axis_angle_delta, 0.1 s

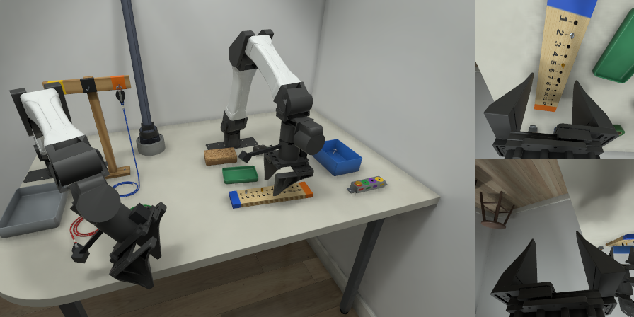R 586 -32 52, 28 62 -73, -96 25 -15, 75. L 394 313 44, 0 -1 -100, -100 9 0, 75. Camera 983 15 536, -81 27 -53, 31 95 0

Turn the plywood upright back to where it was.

right position: 0.0 0.0 0.0; rotation: -0.32 -0.06 0.95 0.1
left position: -1.0 0.1 3.2; rotation: 0.17 -0.94 0.28 0.5
